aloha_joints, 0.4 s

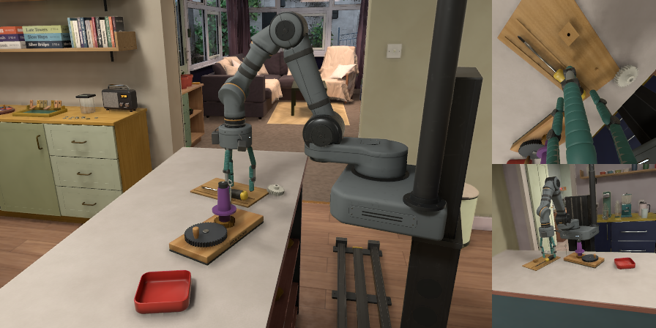R joints -6 -1 14 131 -10 41 4, 477 53 43, -1 1 -100, -14 -99 0, 74. Torso joints 703. Base. Camera -56 1077 520, 42 -85 -33, -90 -43 -2
[-0.111, -0.015, 0.249, 2.288, -0.171, 0.712, 0.073, 0.58, 0.703, 0.000, 0.000, 0.000]

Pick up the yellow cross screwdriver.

[-0.113, -0.010, 0.296, 2.316, -0.144, 0.623, 0.090, 0.58, 0.703, 0.000, 0.000, 0.000]
